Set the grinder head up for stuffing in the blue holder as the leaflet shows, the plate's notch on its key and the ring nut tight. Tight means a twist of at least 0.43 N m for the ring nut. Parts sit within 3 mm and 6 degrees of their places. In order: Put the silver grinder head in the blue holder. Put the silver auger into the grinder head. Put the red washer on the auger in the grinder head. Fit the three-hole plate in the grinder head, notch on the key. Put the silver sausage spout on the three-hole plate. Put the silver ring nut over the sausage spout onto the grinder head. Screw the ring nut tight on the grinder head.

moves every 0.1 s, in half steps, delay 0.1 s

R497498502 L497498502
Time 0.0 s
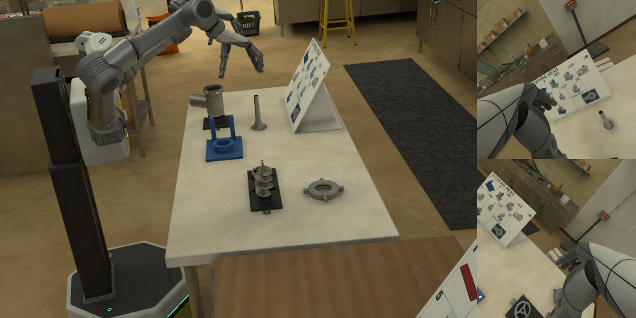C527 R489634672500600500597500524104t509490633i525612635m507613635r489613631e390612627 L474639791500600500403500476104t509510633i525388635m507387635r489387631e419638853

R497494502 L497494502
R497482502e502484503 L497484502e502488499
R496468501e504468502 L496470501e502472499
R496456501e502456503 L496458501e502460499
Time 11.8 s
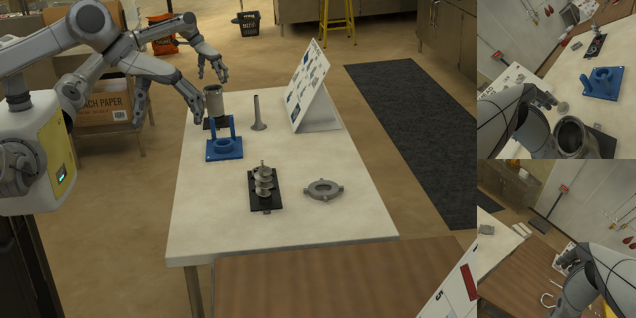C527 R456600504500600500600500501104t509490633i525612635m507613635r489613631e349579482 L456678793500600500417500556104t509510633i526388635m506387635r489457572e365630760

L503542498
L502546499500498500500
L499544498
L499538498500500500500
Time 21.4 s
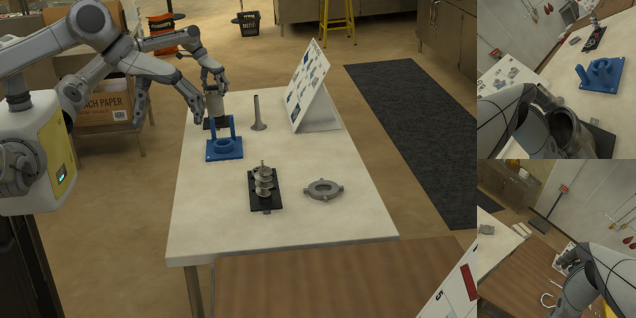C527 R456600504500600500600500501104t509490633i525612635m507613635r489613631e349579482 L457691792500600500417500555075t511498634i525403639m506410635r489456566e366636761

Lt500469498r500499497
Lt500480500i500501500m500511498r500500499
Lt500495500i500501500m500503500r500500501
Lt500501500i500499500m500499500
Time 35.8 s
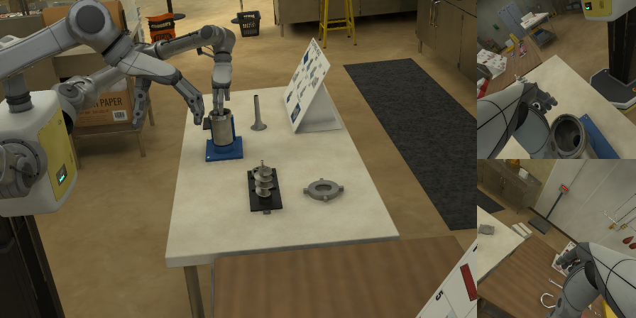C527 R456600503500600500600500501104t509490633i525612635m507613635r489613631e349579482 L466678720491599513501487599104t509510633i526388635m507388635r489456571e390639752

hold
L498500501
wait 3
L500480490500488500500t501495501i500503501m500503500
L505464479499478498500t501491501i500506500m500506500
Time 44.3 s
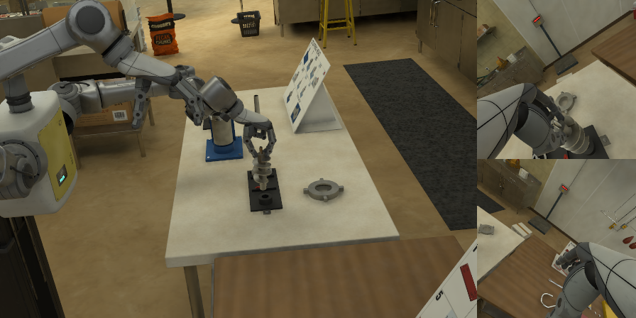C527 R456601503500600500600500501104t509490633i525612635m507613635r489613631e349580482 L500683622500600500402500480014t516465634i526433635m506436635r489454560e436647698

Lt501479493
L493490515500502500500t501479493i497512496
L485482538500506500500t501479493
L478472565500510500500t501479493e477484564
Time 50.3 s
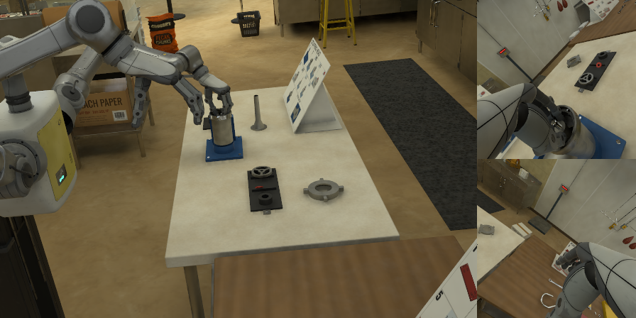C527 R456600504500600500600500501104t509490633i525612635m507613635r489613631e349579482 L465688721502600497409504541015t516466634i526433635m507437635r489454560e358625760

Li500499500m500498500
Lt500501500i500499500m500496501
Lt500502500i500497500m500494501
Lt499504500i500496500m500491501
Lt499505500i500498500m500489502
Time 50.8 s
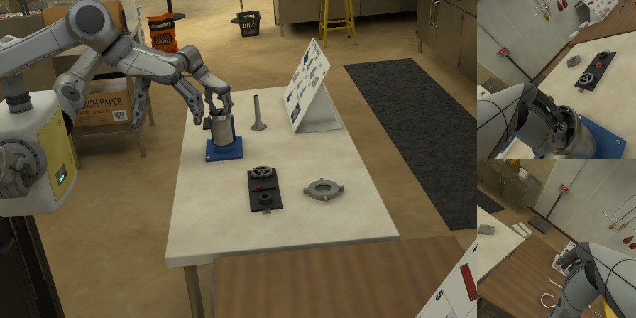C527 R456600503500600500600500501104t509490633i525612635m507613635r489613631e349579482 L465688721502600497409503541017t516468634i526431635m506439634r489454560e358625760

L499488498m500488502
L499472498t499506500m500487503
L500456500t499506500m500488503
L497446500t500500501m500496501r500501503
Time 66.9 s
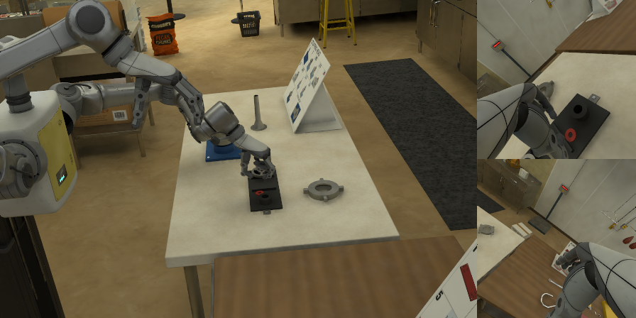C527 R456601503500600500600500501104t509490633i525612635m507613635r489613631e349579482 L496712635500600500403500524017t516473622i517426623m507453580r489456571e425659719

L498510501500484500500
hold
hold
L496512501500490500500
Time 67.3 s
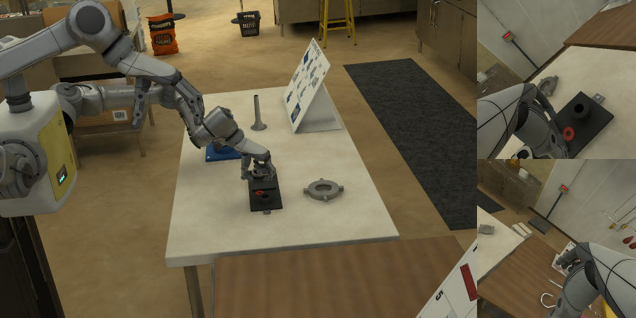C527 R456601503500600500600500501104t509490633i525612635m507613635r489613631e349579482 L496714635500600500401500515017t516473622i517426623m507453580r489456571e425662717

L496526501500480500500
L496534501502478499500
L498536501502480499500
L498532501500488500500
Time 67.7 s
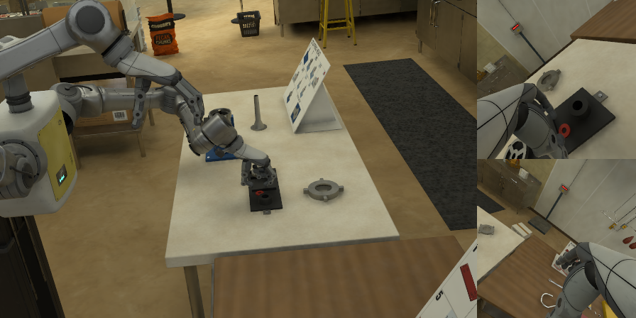C527 R456601503500600500600500501104t509490633i525612635m507613635r489613631e349579482 L496720635500600501400500502017t516473622i517426623m507453580r489456571e426666715

L497524502e499510496
hold
hold
L498500501
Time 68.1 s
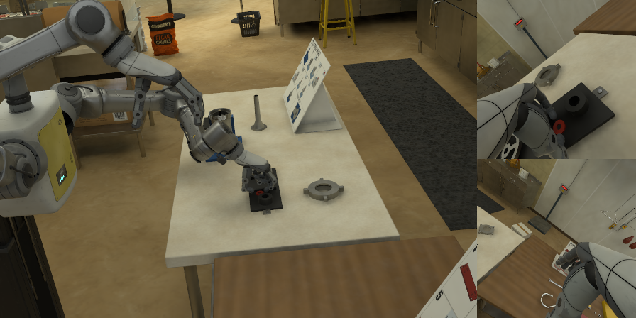C527 R456601503500600500600500501104t509490633i525612635m507613635r489613631e349579482 L496724635500600500400500498017t516473622i517426623m507453580r489456571e426669713

hold
hold
hold
L497502502
L497504502
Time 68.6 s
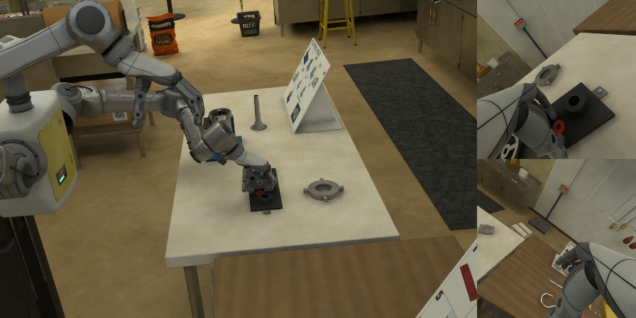C527 R456601503500600500600500501104t509490633i525612635m507613635r489613631e349579482 L496724635500600500400500498017t516473622i517426623m507453580r489456571e426669713

L498504501
hold
Li500499501
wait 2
Lt500497501i500502501
Lt501496500i501504500
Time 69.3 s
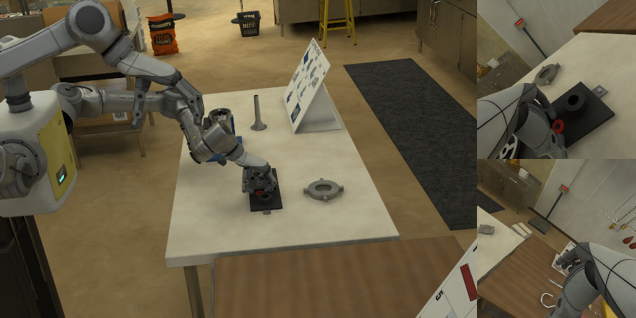C527 R456601503500600500600500501104t509490633i525612635m507613635r489613631e349579482 L496725635500600500400500498017t516473622i518426623m507453580r489456571e426669713

Lt501495500
Lt501495500i501505500
Lt501495500i500504500
Lt501495500i500504501
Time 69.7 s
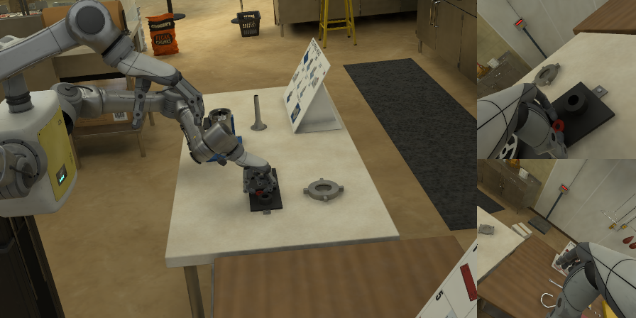C527 R456601503500600500600500501104t509490633i525612635m507613635r489613631e349579482 L496725635500600500400500498010t517468622i519430623m507453580r489456571e426669713

Lt500499500i499500500
L497502502t500498499i500502499m500500498r500500498
Lt500498499m500500497r500500497
Lt500496499i500504499m500500496r500500497
Lm500500497r500500497
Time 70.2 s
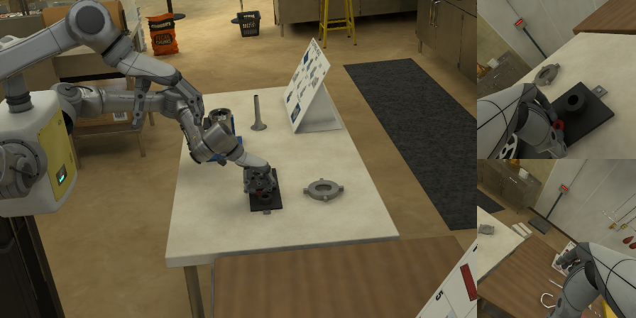C527 R456601503500600500600500501104t509490633i525612635m507613635r489613631e349579482 L496725635500600500400500498008t517466622i518431623m507453578r489456569e426669713

hold
L498504504m500500498r500499498
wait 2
L498494504500506500500
L497488507500512500500
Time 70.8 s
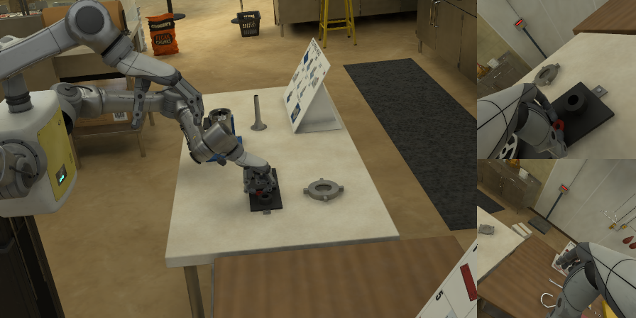C527 R455601503500600500600500501104t509490633i525612635m507613635r489613631e349579482 L496725635500600500400500498008t517466622i518431623m507453574r489455566e426669713

L498486511499520498500
L499488513500526500500
L497488512500528500500
L499486516500526500500
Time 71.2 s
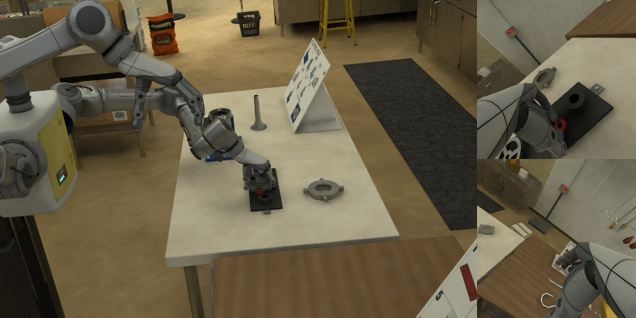C527 R456601503500600500600500501104t509490633i525612635m507613635r489613631e349579482 L495723636500600500401500512006t517465622i518432623m507453574r489455566e424667717

L499488513497524500500t500498500i500502500
L500490510498522501500
L497500500500494500500t500499501i500501501m500500506r500501506
Lt500496501i500503501
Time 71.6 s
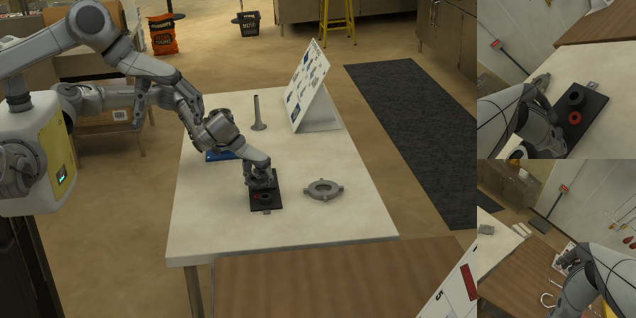C527 R456600503500600500600500501104t509490633i525612635m507613635r489613631e349579482 L496721639500600500405500530002t518462622i519435623m507453574r489455566e422664721

Li501504501
Lt501495500i501505500r500500501
Lt501494500i501505500
Lt499504500i499499500
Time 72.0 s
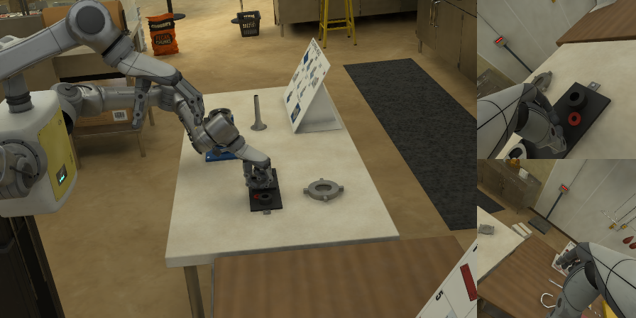C527 R456601503500600500600500501104t509490633i525612635m507613635r489613631e349579482 L496722638500600500403500523000t518458623i519438624m507453580r489456572e423665720

Lt499509500i499494500
Lt498513499i498490499
Lt498512500i498489500
Lt499509500i499491500
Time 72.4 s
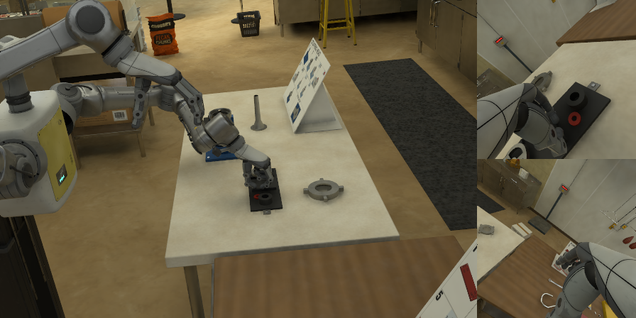C527 R456601503500600500600500501104t509490633i525612635m507613635r489613631e349579482 L496722638500600500403500523004t517464622i519435624m507453580r489456571e423665720

hold
hold
hold
L498494501
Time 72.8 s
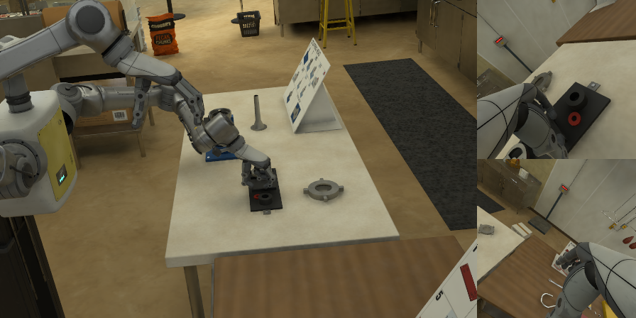C527 R456601503500600500600500501104t509490633i525612635m507613635r489613631e349579482 L496722638500600500403500523017t516473622i518426624m507453580r489456571e423665720

L498478501
L498464501
L498462501
L497470502
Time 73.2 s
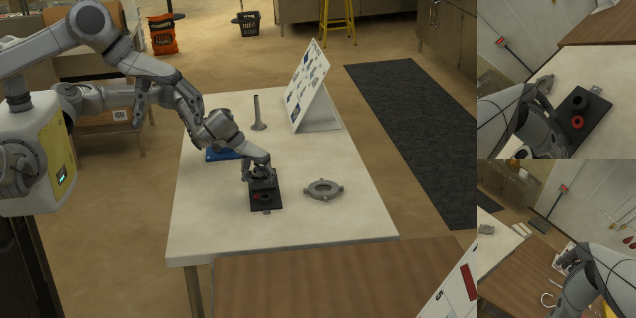C527 R456601503500600500600500501104t509490633i525612635m507613635r489613631e349579482 L496717638500600500403500523017t516473622i518426624m507453580r489456571e423663720

hold
hold
L498498501
hold
L498490497500498500500
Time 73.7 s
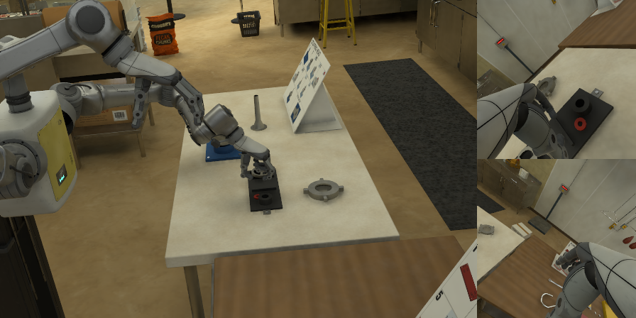C527 R456601503500600500600500501104t509490633i525612635m507613635r489613631e349579482 L495714638500600500403500523017t516473622i518426624m507453580r489456571e423661721

L496470488500488500500
L494458477500478500500
L491476464500472500500e529492454
L489504458500472500500
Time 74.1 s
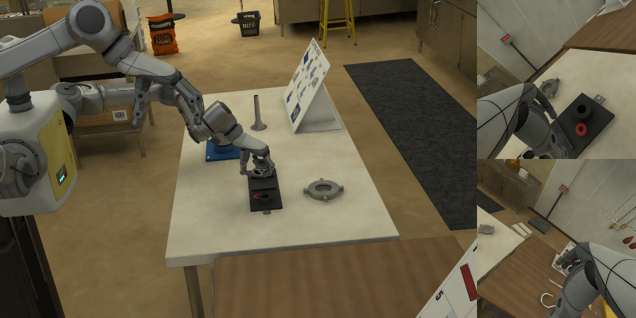C527 R456600503500600500600500501104t509490633i525612635m507613635r489613631e349579482 L495709636500600500401500515017t516473622i518426624m507453580r489456571e426659718

L493524473500478500500
L497532492500486500500
L498520504500492500500
hold
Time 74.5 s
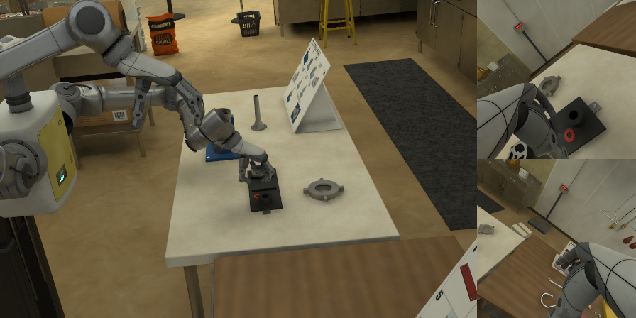C527 R456601503500600500600500501104t509490633i525612635m507613635r489613631e349579482 L494713630500600500400500499017t516473622i518426624m507453580r489456571e429662711

hold
hold
L498514501
L498530501
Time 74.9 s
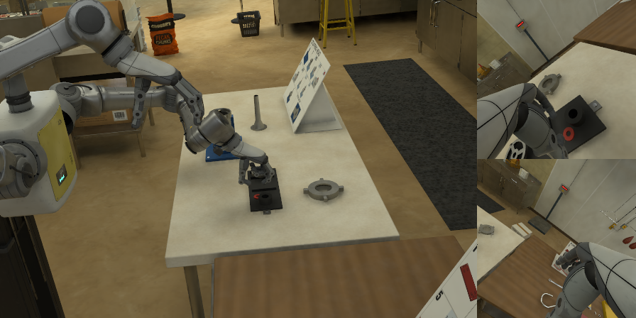C527 R456600503500600500600500501104t509490633i525612635m507613635r489613631e349579482 L494714630500600500400500497017t516473622i518426624m507453580r489456571e429663710

L497538502
L498536504
L498530504
L497522502
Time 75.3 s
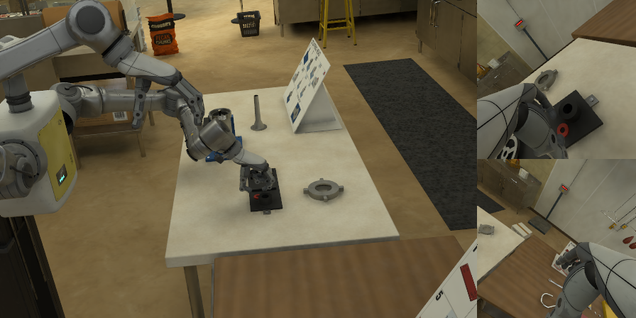C527 R456601503500600500600500501104t509490633i525612635m507613635r489613631e349579482 L494721630500600500400500497017t516473622i518426624m507453580r489456571e428668710

L497510500
hold
hold
hold
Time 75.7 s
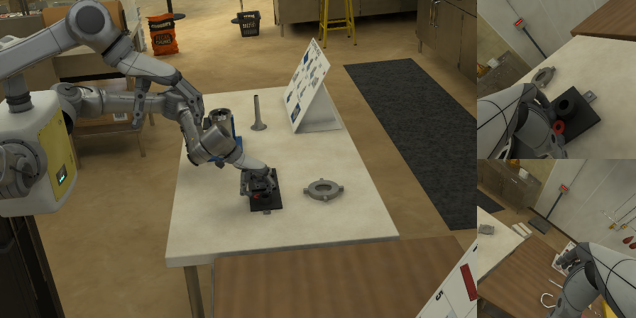C527 R456601503500600500600500501104t509490633i525612635m507613635r489613631e349579482 L494724630500600500400500497017t516473622i518426624m507453580r489456571e428670710

hold
L497500502
L497502502
L498502501
L498502501
hold
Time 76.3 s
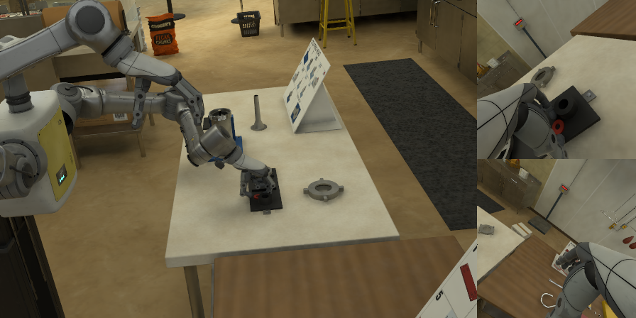C527 R456601503500600500600500501104t509490633i525612635m507613635r489613631e349579482 L494725630500600500400500497017t516473622i518426624m507453580r489456571e428670710

hold
Lt500498500i500502500
Lt501494500i500505500
hold
Lt501495500i501505500
Lt501495500i501505501
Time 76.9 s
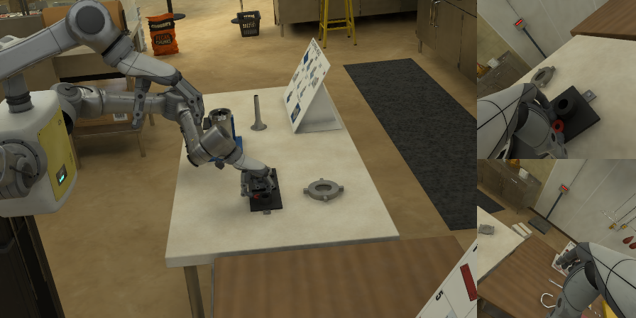C527 R456601503500600500600500501104t509490633i525612635m507613635r489613631e349579482 L494725630500600500400500497011t516469622i518429623m507453580r489456571e428670710

Lt501495500
Lt500498500i500501500
Lt500497499i500502498m500500498r500500498
Lm500500497r500500497
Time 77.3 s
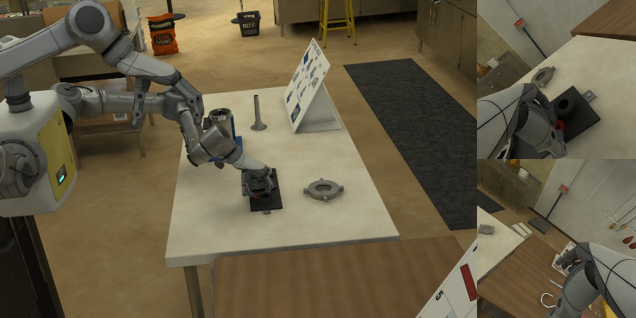C527 R456601503500600500600500501104t509490633i525612635m507613635r489613631e349579482 L494725630500600500400500497007t517466623i518431624m507453580r489456571e428670710

Lm500500496r500500497
Lm500500497r500500497
hold
Lm500500498r500499498
L498498501
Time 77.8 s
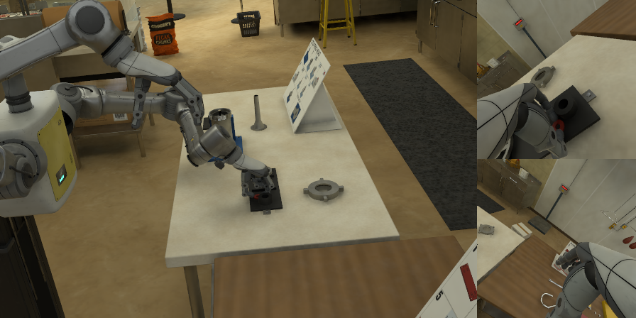C527 R456601503500600500600500501104t509490633i525612635m507613635r489613631e349579482 L494725630500600500400500497007t517466622i518431623m507453575r489456567e428670710

L498492501
L500484503
L498478504502502499500
L498478504502504499500
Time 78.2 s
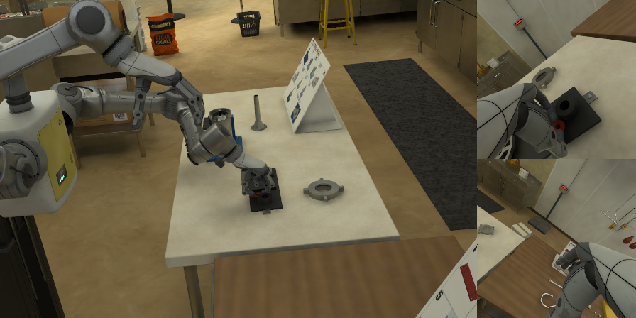C527 R456601503500600500600500501104t509490633i525612635m507613635r489613631e349579482 L494723630500600500400500498007t517466622i518431623m507453574r489455566e428669710

L498484514500514500500
L498492524500524500500
L498496531499530498500
L498498531497532500500
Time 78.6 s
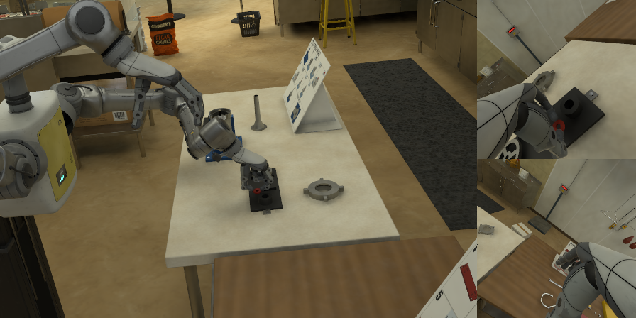C527 R456601503500600500600500501104t509490633i525612635m507613635r489613631e349579482 L494721633500600501401500510007t517466622i518431623m507453574r489455566e426667714

L498500528498532501500
L499500526500528500500
L497500517500516500500
hold
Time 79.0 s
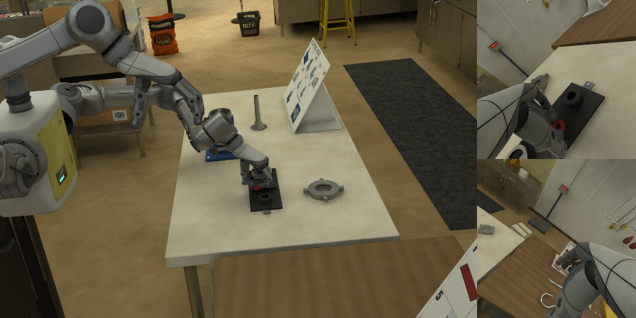C527 R456601503500600500600500501104t509490633i525612635m507613635r489613631e349579482 L494721638501600501405500531007t517465622i518431623m507453574r489455566e422664721

L498498501
hold
hold
L498502501497500500500
L498506501
